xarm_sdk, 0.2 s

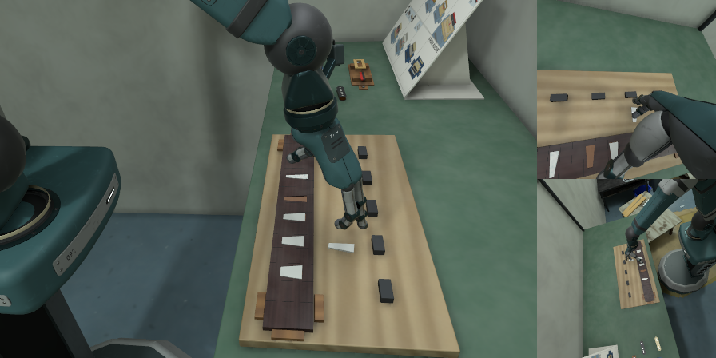R 492 100 91, -28 45 -85, 66 -55 -51, 96, tips 15 -12 123, 24 129 111, 4 108 125. Base. Camera 484 -407 470, -11 81 -58, 99 10 -5
arm.set_servo_cartesian([491.5, 99.9, 90.6, -149.2, -8.2, 45.6])
arm.set_gripper_position(850)
arm.move_thumb(15.2, -12.2, 122.9)
arm.move_index(24.2, 129.5, 111.1)
arm.move_middle(3.9, 107.9, 125.4)
base.move(0.0, 0.0, 0.0)

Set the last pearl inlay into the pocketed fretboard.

arm.set_servo_cartesian([513.1, 90.7, 81.5, -143.3, -1.2, 29.6])
arm.move_thumb(15.9, -11.6, 123.9)
arm.move_index(25.2, 134.5, 107.1)
arm.move_middle(3.9, 108.1, 125.4)
base.move(0.1, 0.0, 0.0)
